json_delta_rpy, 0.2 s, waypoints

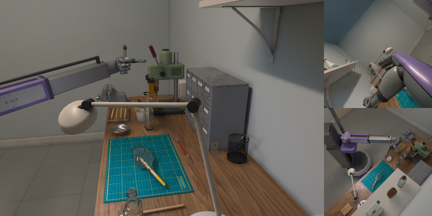R 680 -355 373, 3 -99 11, -100 -2 6, 92, tips 15 -6 122, 21 101 120, 4 102 123, -12 101 120, -28 99 100. Camera -150 -1093 541, 77 55 -34, 58 -82 -1

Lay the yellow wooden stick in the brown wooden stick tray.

{"arm": {"position": {"x": -55.9, "y": -76.4, "z": 0.0}, "rotation": {"roll": 5.3, "pitch": 16.0, "yaw": 11.7}, "grip": 0.53, "thumb": {"thumb_x": 0.1, "thumb_y": 19.3, "thumb_z": 0.0}, "index": {"index_x": 0.0, "index_y": -24.6, "index_z": 2.9}, "middle": {"middle_x": 0.1, "middle_y": -24.6, "middle_z": 0.1}, "ring": {"ring_x": 0.0, "ring_y": -23.5, "ring_z": 0.0}, "little": {"little_x": 0.7, "little_y": -19.0, "little_z": 7.2}}}
